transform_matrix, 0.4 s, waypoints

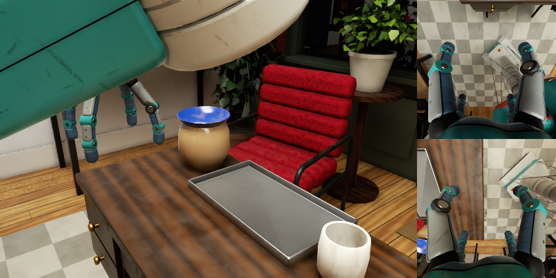R 288 -391 263, 1 -1 -100, -1 100 -1, 115, tips 0 -64 124, 64 0 124, 0 64 124, -64 0 124. L 415 -51 301, 0 0 -100, 0 -100 0, 126, tips 0 73 123, 73 0 123, 0 -73 123, -73 0 123. Camera -135 -610 443, 91 18 -38, 19 -98 -1
right matrix: -1.000 -0.005 0.010 0.288 -0.005 1.000 -0.011 -0.391 -0.010 -0.011 -1.000 0.263; gripper: 0.115; thumb: 0.000 -0.064 0.124; index: 0.064 0.000 0.124; middle: 0.000 0.064 0.124; ring: -0.064 0.000 0.124
left matrix: 1.000 0.000 -0.001 0.415 0.000 -1.000 -0.001 -0.051 -0.001 0.001 -1.000 0.301; gripper: 0.126; thumb: 0.000 0.073 0.123; index: 0.073 0.000 0.123; middle: 0.000 -0.073 0.123; ring: -0.073 0.000 0.123

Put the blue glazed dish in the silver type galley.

right matrix: -0.995 0.014 0.098 0.353 0.006 0.997 -0.081 -0.382 -0.099 -0.080 -0.992 0.257; gripper: 0.088; thumb: 0.000 -0.054 0.123; index: 0.046 0.000 0.123; middle: 0.000 0.046 0.123; ring: -0.046 0.000 0.123
left matrix: 1.000 0.000 -0.001 0.416 0.000 -1.000 0.000 -0.051 -0.001 0.000 -1.000 0.301
